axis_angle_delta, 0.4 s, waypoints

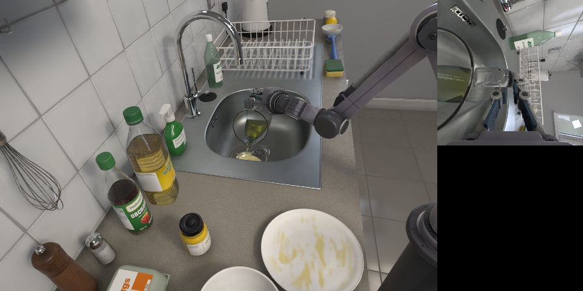R 493 -384 986, 62 -73 -30, -1 -39 92, 9. Camera 330 412 1479, 28 -70 -65, -95 -27 -12

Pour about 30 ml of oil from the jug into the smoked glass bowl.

position: 0.1 0.9 0.5; rotation: -1.00 -0.07 -0.02 3.6; gripper: 0.0
